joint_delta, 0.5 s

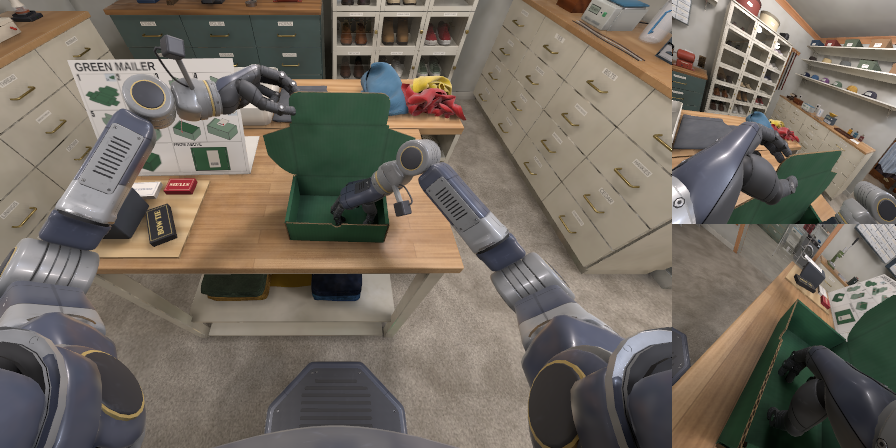R joints 29 53 -61 82 74 -81 -46, 490 -45 17, 1 0 -100, 10 100 0, 46, tips 15 15 124, 24 78 124, 6 75 124, -10 42 59, -22 40 54. L joints 46 70 -61 80 111 -48 20, 595 90 278, -6 -91 -40, -96 16 -22, 26, tips 15 -26 124, 24 -67 125, 7 -67 125, -10 -40 66, -21 -40 59. Torso joints 510. Base. Head 0 54. Camera 102 1 542, 59 0 -81, 0 -100 0

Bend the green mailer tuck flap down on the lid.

R505482492489493513478485t500507500i499496500m500500500r500500500l500500500 L493500483504498522504493t500496500i500504500m500504500r500500500l500500500 E499500
